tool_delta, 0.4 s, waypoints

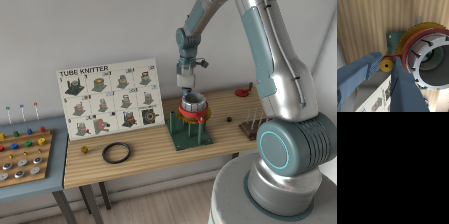R 67 575 905, 0 100 0, -11 0 -99, 23. Base. Camera 727, -2 60 80, 100 3 0

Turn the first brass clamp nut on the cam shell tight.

R490496499500500610477
